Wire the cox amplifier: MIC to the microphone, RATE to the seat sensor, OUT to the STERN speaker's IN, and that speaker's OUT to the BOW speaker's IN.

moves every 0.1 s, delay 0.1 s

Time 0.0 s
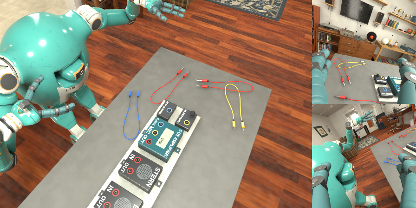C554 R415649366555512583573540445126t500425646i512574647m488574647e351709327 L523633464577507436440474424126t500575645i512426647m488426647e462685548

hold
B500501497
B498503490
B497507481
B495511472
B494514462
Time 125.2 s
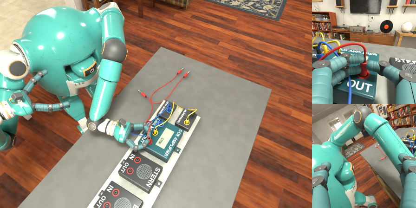C554 R413649371574512566558540429126t500425646i512574647m488574647e341709350 L499694344596508473473501404004t500512629i512492630m488489631e463632403

Le476490499
Le481492500
R500501500
hold
hold
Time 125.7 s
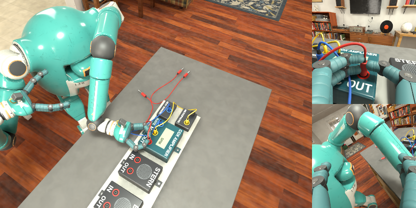C554 R413649371574512567558540429126t500425646i512574647m488574647e341709350 L499694344596508473473501404004t500512629i512492630m488488631e455629403

R496500496 L499501500t500477481
R492500491 L499502500t500482486i500515490m500516489
R487500486 L499503500t500495496i500502497m500504496
R484500483 Lt500506501i500491500m500495499e504502500
R483500481 L498501501t500509501i500489500m500493499
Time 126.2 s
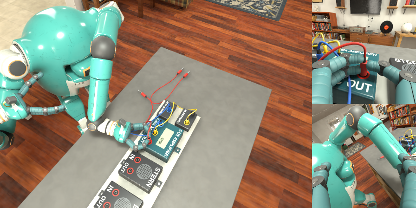C554 R407649366574512566558540429126t500425646i512574647m488574647e338708350 L499694344596507473473501404007t500513629i512490630m488487631e456630403

R484500481 L495499502t500509501i500489500m500493500e507499501
R487500484 L491494503t500505500i500494501e508496502
R490500487 L486491505500499502500t500501499i500499500e506493502
R493500491 L477482506502496507500m500500501e503483504
R495500495 L471475508503491515500t500499500i500501500m500501500e502472507
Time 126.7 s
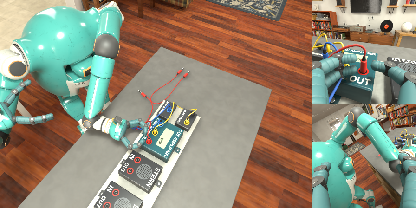C554 R401649357574512567558540429126t500425646i512574647m488574647e335706350 L492690346596513476475501403023t500520629i512481631m488480631e459626404

R497499498 L477464508502487524500
L488458507500486531500
L500459508497488535500
R501500500 L508459509492490536500
L513462512486493535500
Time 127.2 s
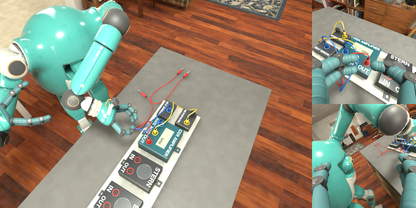C554 R400649357574512567558540429126t500425646i512574647m488574647e335706350 L486669351577564493499490400021t500520630i512481631m488481631e475605416

L516466515481496532500e558473553
L520470519476498528500e560479564
L524474524472499525500e561489574
L529476530469500519500
L532483537469500514500
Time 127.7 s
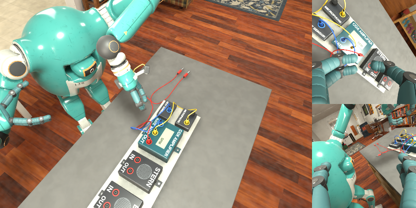C554 R400649357574512566558540429126t500425646i512574647m488574647e335706350 L497654362539582458516449415021t500520630i512481631m488481631e507596452

L534488545477500509500
L537496551487500504500
L536504553e514520573
L534511555
L531517555
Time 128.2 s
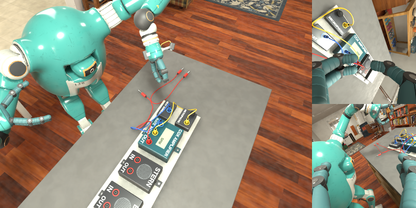C554 R400649357574512566558540429126t500425646i512574647m488574647e335706350 L515653389532572439521432430021t500520630i512481631m488481631e520607495

L528523554
L523524548
L517522539500500500500
L512517528
L508511519
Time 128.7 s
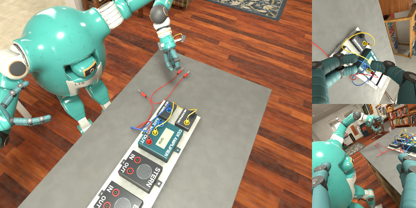C554 R400649357574512566558540429126t500425646i512574647m488574647e335706350 L526664411532572439521432430021t500520630i512481631m488481631e517620519

L504506509
hold
L500500500
hold
hold
B499503501
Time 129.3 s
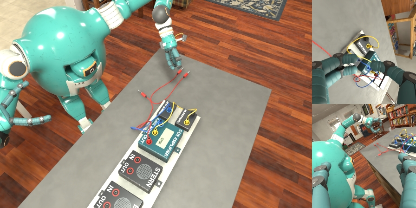C554 R400649357574512567558540429126t500425646i512574647m488574647e335706350 L527666415532573439521432430021t500520630i512481631m488481631e515623525

B498508504
B497514507
B495520510
B494525512
B493529515
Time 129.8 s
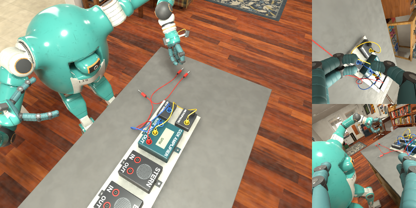C554 R408649364572512569560540430126t500425646i512574647m488574647e343706355 L533666426534573440523432430021t500520630i512481631m488481631e518623535

B492532516
B491534517
B491535517
B491534517
B492533517
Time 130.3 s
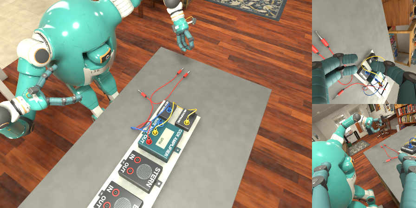C554 R424649382567512573564540434126t500425646i512574647m488574647e360706369 L545666451538573443527432432021t500520630i512481631m488481631e522623559

B493531516
B493527514
B494523511
B496518508
B497512506
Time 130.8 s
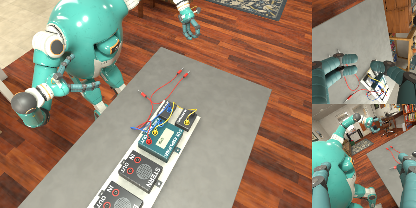C554 R436649396563513576567540438126t500425646i512574647m488574647e372706379 L553666471541572444531432434021t500520630i512481631m488481631e525623578

B499506503
B500503502
B500505503
B499511506
B498518508
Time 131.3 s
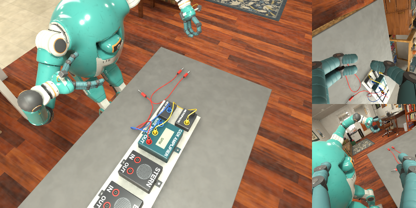C554 R439649398562512577568540439126t500425646i512574647m488574647e376706382 L555666476542573445532432434021t500520630i512481631m488481631e526623582

B498524511
B497528513
B497531515
B497533516
B497535517
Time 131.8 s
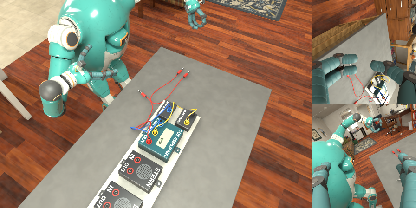C554 R452649413558512580571540442126t500425646i512574647m488574647e390706393 L565666496544573447535432436021t500520630i512481631m488481631e530623601

B497535517
B497534517
B497532516
B497530515
B497526513
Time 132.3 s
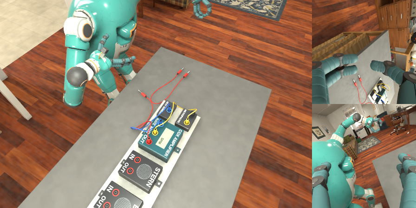C554 R466649430554512584574540446126t500425646i512574647m488574647e404706404 L574666519547573450539432438021t500520630i512481631m488481631e532623619

B498522511
B499516508
B499511505
hold
hold
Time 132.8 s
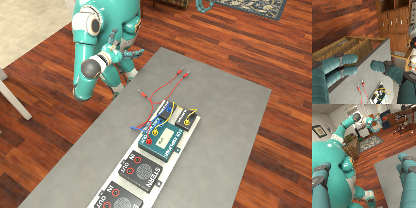C554 R474649439551513585576540449126t500425646i512574647m488574647e413706413 L578666532549573451541432439021t500520630i512481631m488481631e534623633

hold
hold
hold
hold
hold
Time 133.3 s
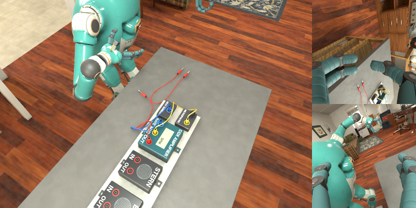C554 R473649439551512585576540449126t500425646i512574647m488574647e413706413 L578666532549573451541432439021t500520630i512481631m488481631e534623633

hold
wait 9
R501493499499500504500t500506500i500494500m500494500
R502487498498500509500t500512500i500488500m500488500
R504487495497501516500t500511500i500489500m500489500
R506492492495503524500t500509499i500490499m500490499
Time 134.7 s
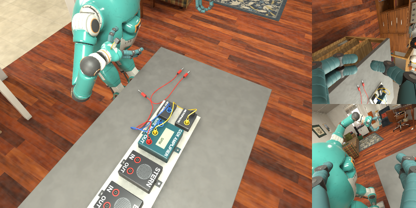C554 R474646438549519585572546448114t500434646i512565647m488565647e412697406 L578666532549573451541432439021t500520630i512481631m488481631e534623633

R509499489493505530500t500507500i500489500m500489500
R510506487492507534500t500506500i500489500m500489500e490447477
R511512485491510534500t500506500i500488500m500488500
R512518485489512533500t500507500i500489498m500489498
R512522486488514532500t500507500i500489493m500489493
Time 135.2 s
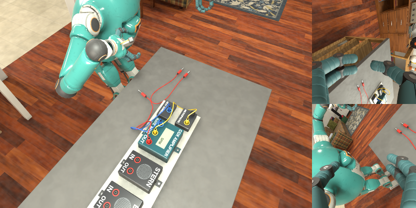C554 R479649431537557574528569433087t500444646i512548647m488548647e407668395 L578666532549573451541432439021t500520630i512481631m488481631e534623633

R512525485487517531500t500508500i500488487m500488487
R512529485486519529500t500509498i500488486m500488486e503457496
R512533485485519528500t500509494i500489490m500489490e511467497
R511538486484520526500t500509491i500489496m500489496e519480497
R511542486482522524500t500510488i500490499m500490499
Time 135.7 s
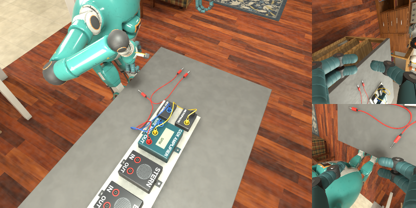C554 R484664424517585549473552419058t500456644i512531632m488531632e408649393 L578666532549573452541432439021t500520630i512481631m488481631e534622633

R511551488481523522500t500511489i500495500m500495500e526499497
R510554489481522519500t500509493i500495500m500495500e526504498
R507552492484518514500t500507497i500496500m500496500e519508498
R504545496487513509500t500506499e514509499
R501533498493507504500t500505500e506509500
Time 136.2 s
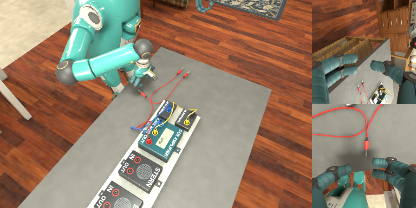C554 R490694416492599514428504431031t500472630i512520631m488520631e423650391 L578666532549573452541432439021t500520630i512481631m488481631e534623633

R500521499t500503500e501506501
R500512500500500500500t500506498i500497498m500497498
Rt500503500i500499500m500499500
Rt500504499i500497499m500497499
Rt500507497i500494498m500494498
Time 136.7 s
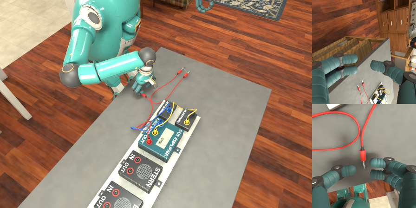C554 R490701416491599511425500433022t500479629i512518630m488518630e423652391 L578666532549573451541432439021t500520630i512481631m488481631e534623633

R500501500t500501500i500501500m500501500
R501505500500499500500i500503501m500503501
R502510499
R502515498500498500500t500499501
R502518499
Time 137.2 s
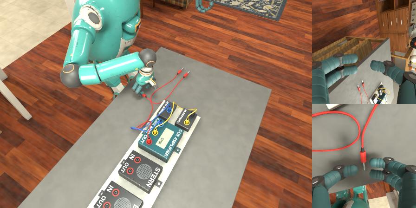C554 R491704415490599510426500433021t500480629i512518630m488518630e423654391 L578666532549573451541432439021t500520630i512481631m488481631e534623633

R502517499500499500500
R501515499500499500500
R501513499
R500510500
R500507500
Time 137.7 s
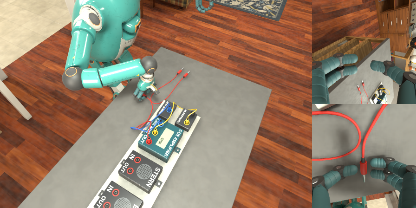C554 R491713415490599510428500431021t500480629i512518630m488518630e424658391 L578666532549573451541432439021t500520630i512481631m488481631e534623633

R500505500
hold
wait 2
R500501500
R500503500
R500504500
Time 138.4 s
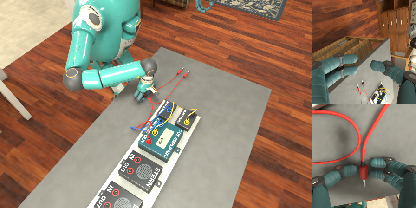C554 R491715415490599510428500431021t500480629i512518630m488518630e424659392 L578666532549573451541432439021t500520630i512481631m488481631e534623633

R500500500
Ri500501502
hold
hold
hold
hold
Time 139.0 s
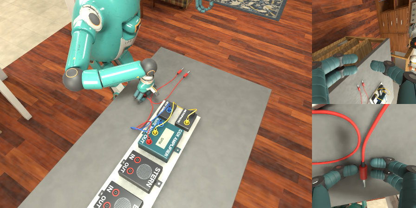C554 R491715415490599510428500431021t500480629i512518630m488518630e424659392 L578666532549573451541432439021t500520630i512481631m488481631e534623633

R499500501
R499500502i500501502
R499500502
hold
Ri500501501
hold
Rt500504500i500496500m500496500
Rt500505500i500495500m500495500
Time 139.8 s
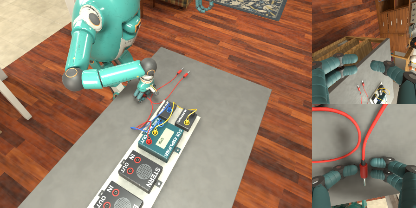C554 R491714415490599510428500431021t500480629i512518631m488518630e423658392 L578666532549573451541432439021t500520630i512481631m488481631e534623633

Ri500494500
Rt500504500i500495500m500495500
Ri500495500m500495500
Rt500501500i500495500m500495500
R500501500t500500499i500499499m500500499
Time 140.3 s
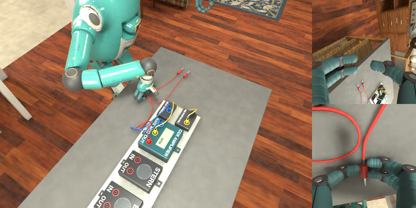C554 R491715415490599510428500431009t500486630i512511631m488512631e423658392 L578666532549573451541432439021t500520630i512481631m488481631e534623633

R500502500t500502498i500499499m500499499
Rt500504497i500498498m500498498
Rt500503498i500498499m500498499
hold
R500501500
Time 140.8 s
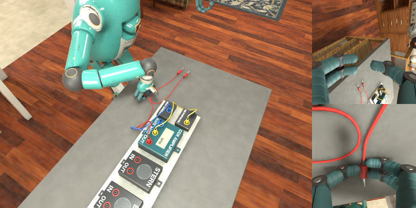C554 R491715415490599510428500431008t500486628i512511630m488512630e423658392 L578666532549573451541432439021t500520630i512481631m488481631e534623633

R500502500t500504499i500497499m500497499
hold
hold
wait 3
R500492499t500509495i500493497m500492496
R499481497500500499500t500516490i500486493m500486492
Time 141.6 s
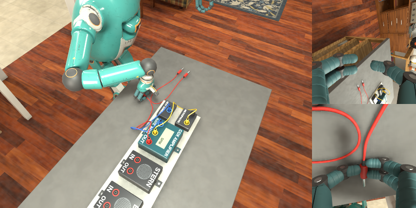C554 R491715416490599510428500431008t500487629i512511630m488512630e423658391 L578666532549573451541432439021t500520630i512481631m488481631e534623633

R499469491498499496500t500519487i500484490m500483490
R497461484496498494500t500515490i500487492m500486492
R495456473493497488500t500516489i500486491m500485492
R493457464490497483500
R492463458488497481500
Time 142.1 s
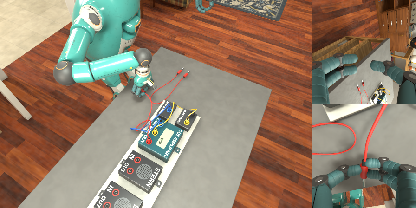C554 R490695406505600502430505429006t500488629i512510630m488511630e410642393 L578666532549573451541432439021t500520630i512481631m488481631e534623633

R492470457487496480500
R494476460488496482500
R495480463488496483500t500517488i500485491m500484491
R495483459488497482500e478453534
R494484455486497481500t500520486i500483489m500482489
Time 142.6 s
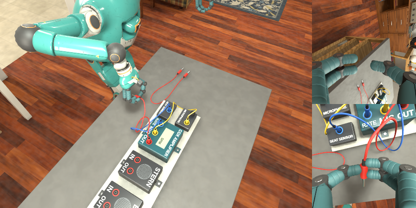C554 R486681383538590481438510422006t500488629i512510630m488511630e391611409 L578666532549573451541432439021t500520630i512481631m488481631e534623633

R494485451485497479500t500521484i500482488m500481488
R494487448483497478500t500522483i500481487m500480487
R495490445481497478500t500523482i500480486m500479487
R495494447482497479500
R497497461486498484500i500479486
